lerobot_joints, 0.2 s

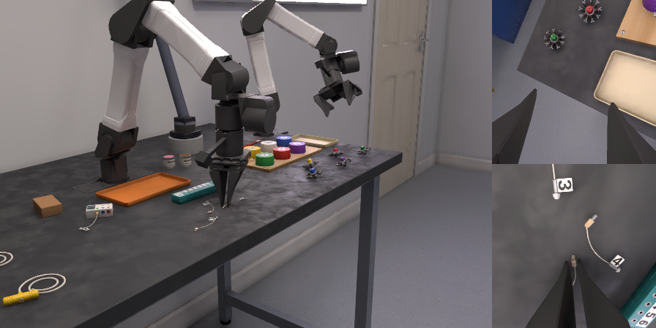R joints 11 17 110 54 89 -106, 397 -276 812, -3 1 -100, -89 -46 2, 10. L joints -43 -12 134 49 48 56, 309 342 909, 55 -40 -74, -84 -22 -50, 75. Camera 1032 -981 1165, -61 74 -28, 78 63 -2
{"right_j1.pos": 10.9, "right_j2.pos": 17.1, "right_j3.pos": 110.0, "right_j4.pos": 54.2, "right_j5.pos": 89.2, "right_j6.pos": -106.5, "right_grip.pos": 13, "left_j1.pos": -43.3, "left_j2.pos": -12.3, "left_j3.pos": 133.5, "left_j4.pos": 49.1, "left_j5.pos": 48.3, "left_j6.pos": 56.3, "left_grip.pos": 100}

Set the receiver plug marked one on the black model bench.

{"right_j1.pos": 10.9, "right_j2.pos": 17.1, "right_j3.pos": 110.0, "right_j4.pos": 54.2, "right_j5.pos": 89.2, "right_j6.pos": -106.6, "right_grip.pos": 0, "left_j1.pos": -37.4, "left_j2.pos": -11.2, "left_j3.pos": 131.5, "left_j4.pos": 49.8, "left_j5.pos": 51.6, "left_j6.pos": 58.0, "left_grip.pos": 100}
